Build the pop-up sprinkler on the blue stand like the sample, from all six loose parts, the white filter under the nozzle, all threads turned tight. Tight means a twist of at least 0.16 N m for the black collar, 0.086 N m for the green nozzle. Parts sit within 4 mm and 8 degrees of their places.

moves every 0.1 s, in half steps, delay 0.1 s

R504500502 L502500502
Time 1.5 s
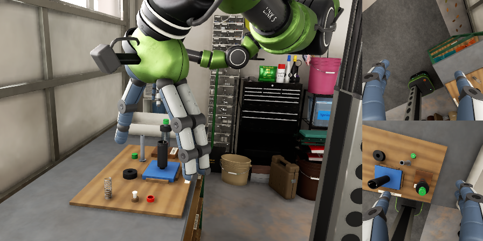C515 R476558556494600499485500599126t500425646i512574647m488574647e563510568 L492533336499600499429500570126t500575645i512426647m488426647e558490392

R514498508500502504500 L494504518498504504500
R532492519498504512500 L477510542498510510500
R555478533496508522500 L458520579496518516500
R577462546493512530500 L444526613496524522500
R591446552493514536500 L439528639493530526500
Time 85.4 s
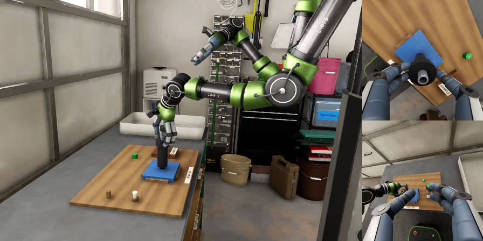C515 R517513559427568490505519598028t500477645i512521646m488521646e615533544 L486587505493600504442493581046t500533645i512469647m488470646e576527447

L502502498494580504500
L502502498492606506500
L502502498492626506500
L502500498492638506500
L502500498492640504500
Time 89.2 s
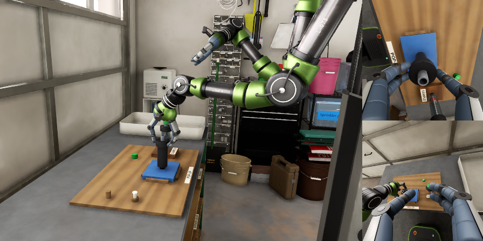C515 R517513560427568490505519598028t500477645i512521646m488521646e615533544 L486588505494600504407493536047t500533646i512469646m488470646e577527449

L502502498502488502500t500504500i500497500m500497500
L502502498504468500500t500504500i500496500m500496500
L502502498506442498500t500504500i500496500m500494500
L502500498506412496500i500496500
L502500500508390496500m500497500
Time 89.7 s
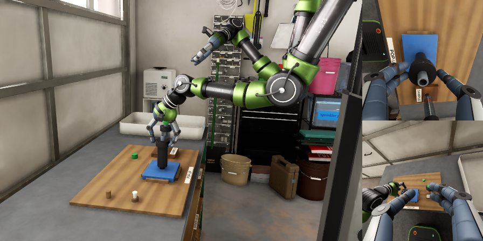C515 R517513559427568490505519598028t500477645i512521646m488521646e615533544 L486588505493600504402493521056t500538646i512465646m488465646e577527449

L500498500508376496500
L500500500508370496500
L498500500508368496500
L500500498508368496500
L500498498508368494500
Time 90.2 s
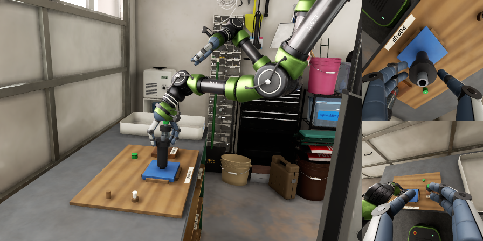C515 R517513560427568490505519598028t500477645i512521646m488521646e615533544 L486588505494600505420498439060t500539646i512462646m488462646e570522459

L502498498508368494500
L502498498508366494500
L502500496508368494500
L500498496508368492500
L502498496508368492500
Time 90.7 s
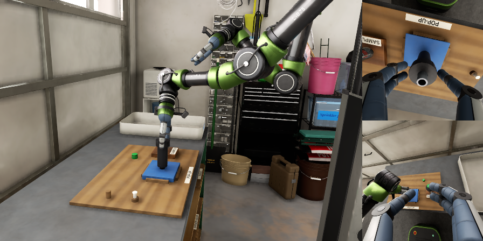C515 R517513560427568490505519598028t500477645i512521646m488521646e615533544 L486588505492600505504506400060t500539646i512462646m488462646e556510468

L502498496508368492500
L502500496508368492500
L502500496508368492500
L502500496508368492500
L502500496510368492500
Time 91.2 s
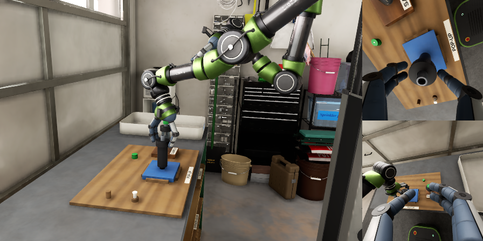C515 R517513560427568490505519598028t500477645i512521646m488521646e615533544 L486588505492600504584509446060t500539646i512462646m488462646e544500469

L502500496510368492500
L504500496510368492500
L504500498510368494500
L504500498510368494500
L504500500510368494500
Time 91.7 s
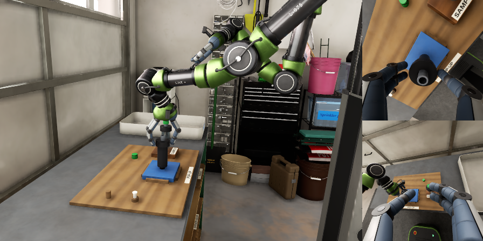C515 R517513559427568490505519598028t500477645i512521646m488521646e615533544 L486588505492600504592506538060t500539646i512462646m488462646e548509459

L504500498512368494500
L504500498512368494500
L504500498512368494500
L502500500510370494500
L502500500510376494500
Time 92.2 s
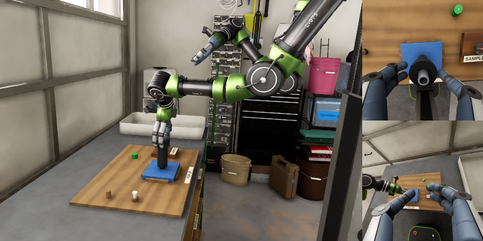C515 R517513559427568490505519598028t500477645i512521646m488521646e615533544 L486588505493600503522498598060t500539646i512462646m488462646e564522449

L502500500510384496500
L502500500510402498500
L502500502508424498500
L500500500504452500500
L500500500502476500500
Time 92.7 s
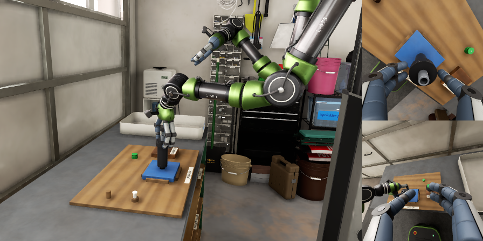C515 R517513559427568490505519598028t500477645i512521646m488521646e615533544 L486588505494600504446493584060t500539646i512462646m488462646e575527447

hold
hold
hold
hold
Lt500491500i500508501m500508501
Lt500498499i500501500m500501500
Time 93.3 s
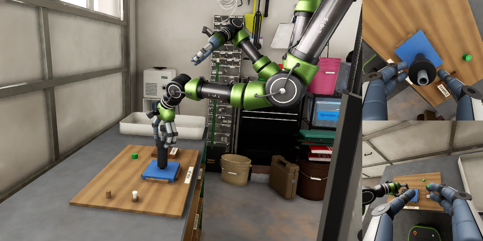C515 R517513559427568490505519598028t500477645i512521646m488521646e615533544 L486588505493600504438492578059t500539646i512462646m488462646e576527447

Lt500493499i500505500m500505500
Lt500499500i500505500m500505500
Lt500500501i500505500m500505500
Lt500501500i500501500m500505500
Lt500493498i500503499m500503499
Lt500486497i500508499m500507499
Lt500482495i500512497m500511497
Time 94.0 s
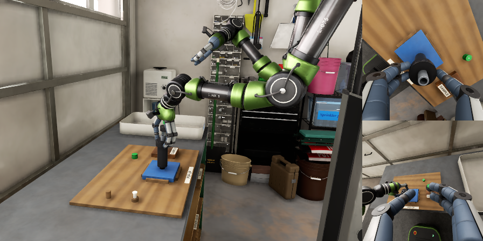C515 R517513559427568490505519598028t500477645i512521646m488521646e615533544 L486588505493600504438492578049t500534645i512468646m488469647e576527447

Lt500483496
L502502498500506500500t500483496i500513497m500513497
L502500498500518502500
L502500498498534502500
L502500498496550502500
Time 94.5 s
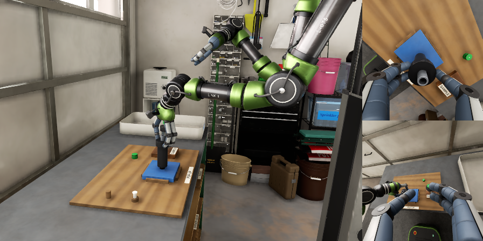C515 R517513559427568490505519598028t500477645i512521646m488521646e615533544 L486588505493600504441493580046t500532645i512469646m488469646e575527447

L502502498496570504500
L502502498494592504500
L504502498494608504500
L504502498494618504500
L502502498494620504500
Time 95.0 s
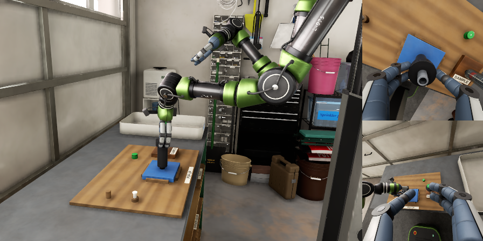C515 R517513560427568490505519598028t500477645i512521646m488521646e615533544 L486588505493600503489496599045t500532645i512469646m488469646e569524448

L502500496492620506500
L502500496492620506500
L502500496490622506500
L502500496490618504500
L502500496490612504500
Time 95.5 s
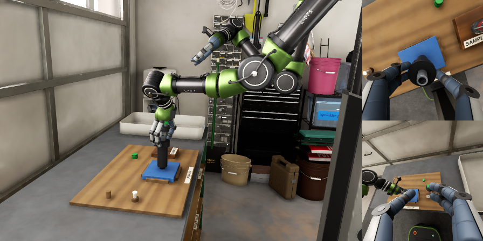C515 R517513560427568490505519598028t500477645i512521646m488521646e615533544 L486588505492600505568501573045t500531645i512469646m488469646e555516453

L502500496492600504500
L502500496492582504500
L500498500494560504500
L502500496
hold
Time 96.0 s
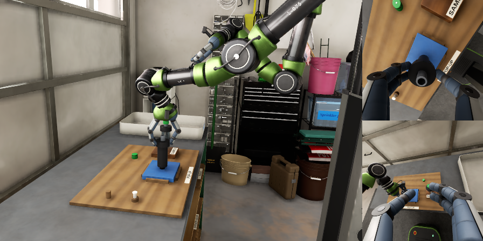C515 R517513560427568490505519598028t500477645i512521646m488521646e615533544 L486588505494600505599506516045t500532645i512469646m488469646e545506461

hold
hold
hold
Lt500488497i500510498m500509498
Lt500496499i500504499m500503499
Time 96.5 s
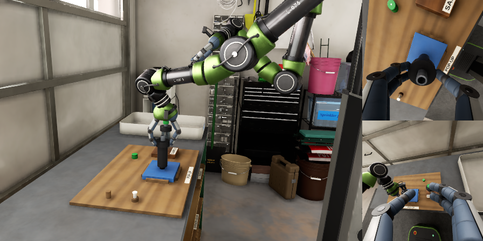C515 R517513559427568490505519598028t500477645i512521646m488521646e615533544 L486588505493600504599506510045t500532645i512469646m488470646e545505462

Lt500501500i500499500m500499500
Lt500502500i500498500m500498500
L502500498t500503500i500497500m500497500
L502500498500502500500t500504500i500496500m500496500
Lt500505500i500496500m500494500
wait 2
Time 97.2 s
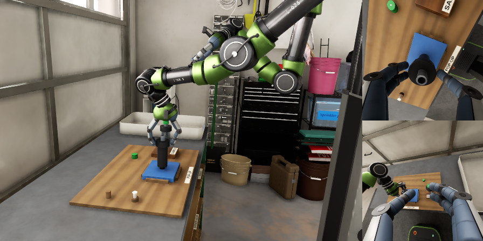C515 R517513560427568490505519598028t500477645i512521646m488521646e615533544 L486588505493600504599506509057t500538645i512464646m488464646e545505462

hold
L502502498500498500500
L502502498502488500500
L502500498502474500500
L502500498504454498500
L502500498504434498500
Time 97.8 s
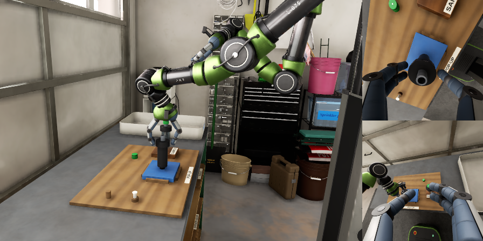C515 R517513560427568490505519598028t500477645i512521646m488521646e615533544 L486588505493600504599506514059t500539645i512463646m488462646e546506461

L500502498506410496500
L502502498508390496500
L502502498510380494500
L504500498510384494500
L504500500508402494500
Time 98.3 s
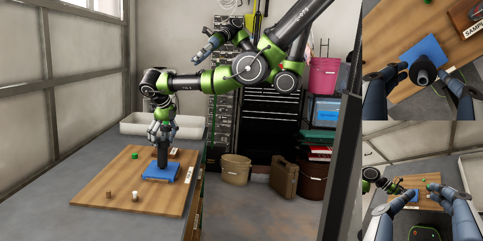C515 R517513559427568490505519598028t500477645i512521646m488521646e615533544 L486588505493600503570503571060t500539645i512463646m488462646e554515454

L504500500508422496500
L502500500504452498500
L502502498502476500500
hold
L502502498
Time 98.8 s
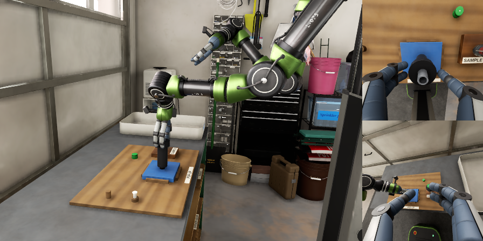C515 R517513559427568490505519598028t500477645i512521646m488521646e615533544 L486588505494600504526498597060t500539645i512463646m488462646e563521450

hold
hold
L502476498
L500448496
L495414484500496500500
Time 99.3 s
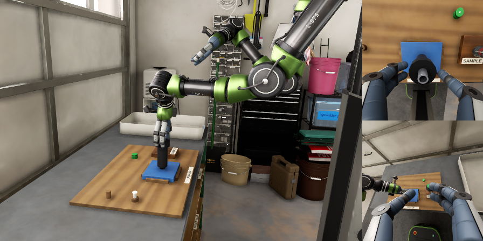C515 R517513559427568490505519598028t500477645i512521646m488521646e615533544 L486586505493600504525498597060t500539645i512463646m488462646e563522449

L489394466500490498500
L480390439498486496500
L473400415498486494500
L466412399498486494500
L462422389498484496500
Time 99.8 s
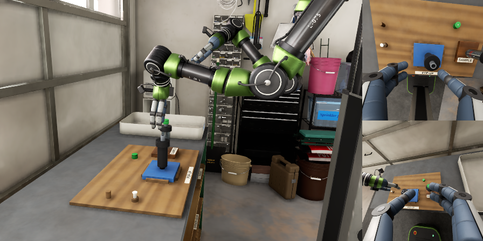C515 R517513559427568490505519598028t500477645i512521646m488521646e615533544 L482565495495600503518498598060t500539645i512463646m488462646e563522446

L458432382498484496500
L458438378498484496500
L458444376496484496500
L458450376496484496500
L462460389496486496500
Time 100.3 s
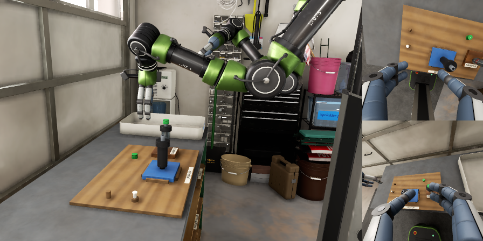C515 R517513559427568490505519598028t500477645i512521646m488521646e615533544 L473551470497600502506498600060t500539645i512463646m488462646e557520439

L469470405498488496500
L479482429
L486490451498494498500
L493496474
hold
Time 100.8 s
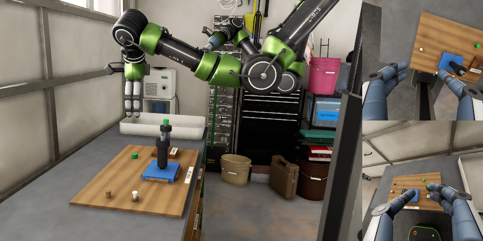C515 R517513559427568490505519598028t500477645i512521646m488521646e615533544 L467546453500600501499499600060t500539645i512463646m488462646e551516433

hold
L502500500
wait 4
R502506500 L502506500
R502514500e494514504 L502516500e496512500
R502528500e492526504 L502528500e496524500
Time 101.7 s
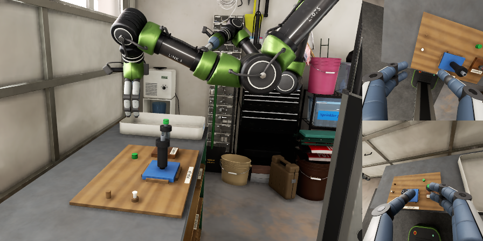C515 R517513559427568490505519598028t500477645i512521646m488521646e615533544 L467546453500600500499500600060t500539645i512463646m488462646e550516432

R502540498e492540506 L502540500e496538500
R502550498e494548504 L502548500e496546500
R502560500e498552502 L502560500e498552500
R504568500e502554498 L502568500e500554500
R504564500e500554500 L504564498e500554500
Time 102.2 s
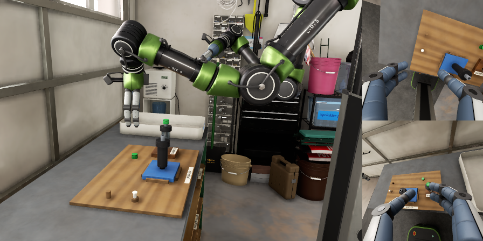C515 R517521559427568490505519598028t500477645i512521646m488521646e615541544 L467554453500600500499500600060t500539645i512463646m488462646e550524432

R504558500e496554502 L504558498e498552500
R502554500e494554504 L502554498e496552500
R502556500e494554504 L502554500e496552500
R502558498e494554504 L502556500e496552500
R502554498e494554504 L502554500e496552500
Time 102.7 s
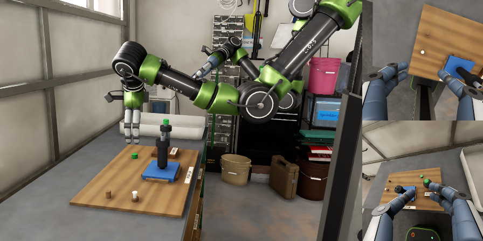C515 R517534559427568490505519598028t500477645i512521646m488521646e616552544 L467567453500600500499500600060t500539645i512463646m488462646e551536432

R502556498e494554504 L502556500e496552500
R502552500e492554506 L502552500e496552500
R502554500e494554504 L502554500e496552500
R502556500e494554504 L502554500e496552500
R502558500e494554504 L502556500e496552500
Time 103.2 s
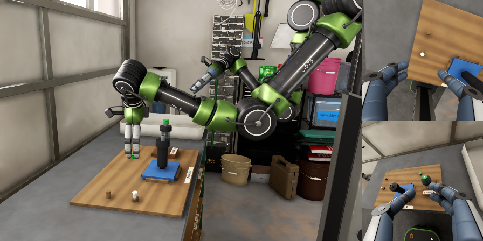C515 R517545559427568490505519598028t500477645i512521646m488521646e616564544 L467578453500600500499500600060t500539645i512463646m488462646e551547432

R502556500e494554504 L502556500e496552500
R502554500e494554504 L502556500e496552500
R502556500e494554504 L502556500e496552500
R502556500e494554504 L502556498e496552500
R502554498e494554504 L502554498e496552500
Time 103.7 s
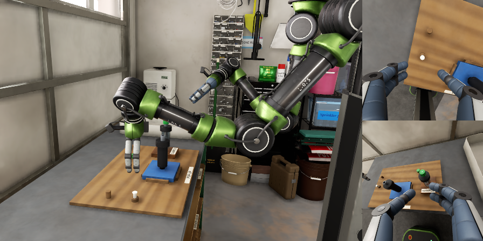C515 R517557559427568490505519598028t500477645i512521646m488521646e616575544 L467590453500600500499500600060t500539645i512463646m488462646e551558432

R502554498e494554504 L502554498e496552500
R502554498e494554504 L502554500e496552500
R502550500e492554506 L502550500e496552500
R502542500e486552509 L502540500e494548500
R502530500e488538508 L502528500e494534500
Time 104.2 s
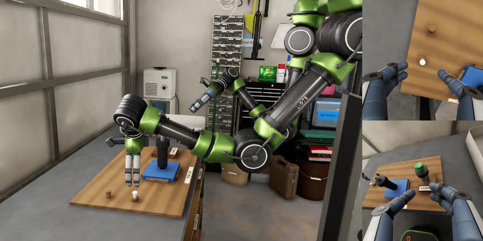C515 R517568559427568490505519598028t500477645i512521646m488521646e616587544 L467601453500600500499500600060t500539645i512463646m488462646e550570432

Re490522506 L502516500
hold
R504504500
hold
hold
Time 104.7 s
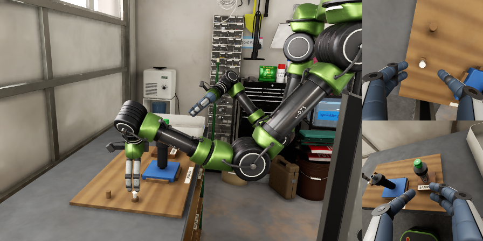C515 R517571559427568490505519598028t500477645i512521646m488521646e615592544 L467604453500600500499500600060t500539645i512463646m488462646e550575432

hold
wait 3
L500514500t500492501i500508501m500508501
L500526502t500488501i500512501m500512501
L500538502t500488500i500512500m500512500
L500540502500502500500t500498499i500502499m500502499
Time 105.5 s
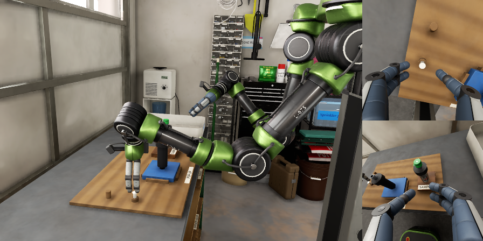C515 R517571559427568490505519598028t500477645i512521646m488521646e615592544 L467606453500600500498500600048t500533646i512468647m488468647e550575432

L500536500t500492498i500506498m500506498
L502526500t500499500i500502500m500502500
L502516500t500492499i500506499m500507499
Lt500489497i500509498m500510498
Lt500499500i500501500m500501500
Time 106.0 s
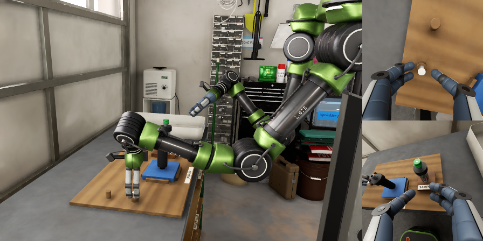C515 R517571559427568490505519598028t500477645i512521646m488521646e615592544 L467612453500600500499500600032t500525645i512476646m488476646e551576432

Lt500496500i500504500m500504500
Lt500506503i500496502m500496502
Lt500504502
hold
hold
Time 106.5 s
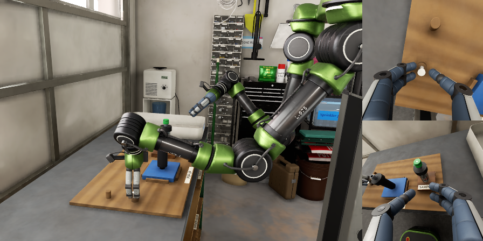C515 R517571559427568490505519598028t500477645i512521646m488521646e615592544 L467613453500600500499500600027t500522645i512479646m488479646e551576432

hold
Lt500495500i500505500m500505500
hold
Lt500494500i500505500m500506500
Lt500494500i500505500m500506500
Lt500494500i500505500m500506500
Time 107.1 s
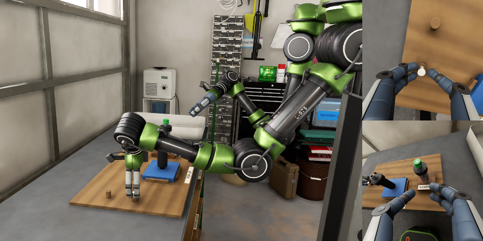C515 R517572559427568490505519598028t500477645i512521646m488521646e615592544 L467613453500600500499500600019t500518646i512482647m488483647e551576432

Lt500494500i500505500m500506500
Lt500495500i500505500m500505500
Lt500498499i500502499m500502499
Lt500495497i500503498m500504498
Lt500492496i500505497m500506497
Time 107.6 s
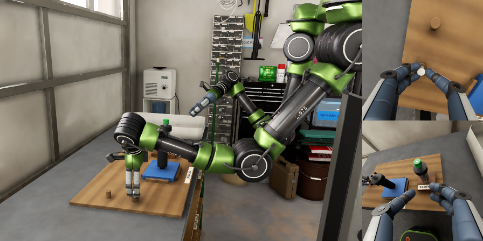C515 R517572559427568490505519598028t500477645i512521646m488521646e615592544 L467613453500600500499500600008t500513646i512487647m488488647e551576432

L502496500i500506498
L502488500
L502476500
L502464500
L502458500i500506498
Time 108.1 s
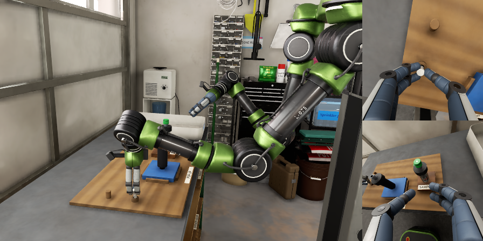C515 R517572559427568490505519598028t500477645i512521646m488521646e615592544 L467610453500600500499500600005t500511644i512487646m488490646e551575432

L502458498
L502468498
hold
hold
hold
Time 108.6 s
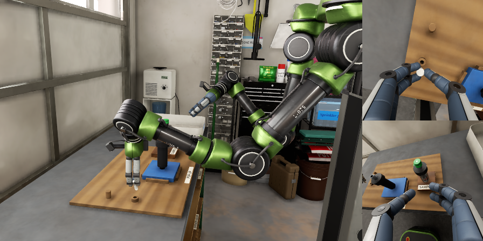C515 R517572559427568490505519598028t500477645i512521646m488521646e615592544 L467603453500600500499500600004t500510644i512487646m488491646e549574432

hold
L509492520
L518478543i500507497m500503499
L530454567
L537434583
L541418590
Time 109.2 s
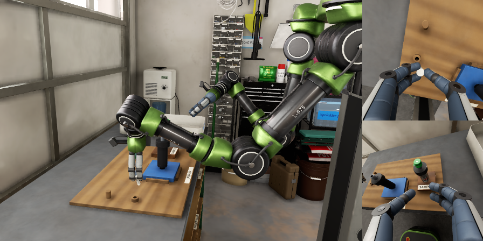C515 R517572559427568490505519598028t500477645i512521646m488521646e615592544 L469600459500600500499500600004t500510644i512488646m488491646e550575435

L541412592t500496499i500506498m500502500
L541408592500500502500t500497499i500505498m500501500
L541408592
L541410592
L543414594
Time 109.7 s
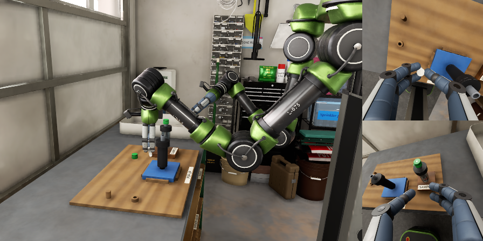C515 R517572559427568490505519598028t500477645i512521646m488521646e615592544 L477582478499600499499501600005t500511645i512488646m488490646e549573444

L544422600
L544436602
L543468594
L535498579
L526520553
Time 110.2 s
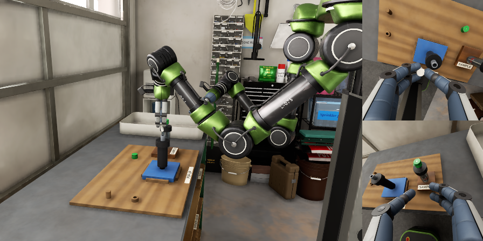C515 R517572559427568490505519598028t500477645i512521646m488521646e615592544 L485567498499600499499501600005t500511645i512488646m488490646e546568455

L515526531
L507520514
hold
hold
L502502498
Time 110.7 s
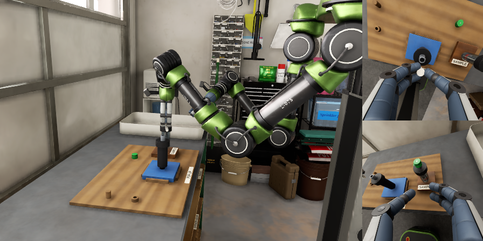C515 R517572559427568490505519598028t500477645i512521646m488521646e615592544 L489570506499600499499501600005t500511645i512488646m488490646e549569458

hold
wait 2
L500502498500498506500
L500504498501498514500
L498508500503500522500
L498510498503500528500
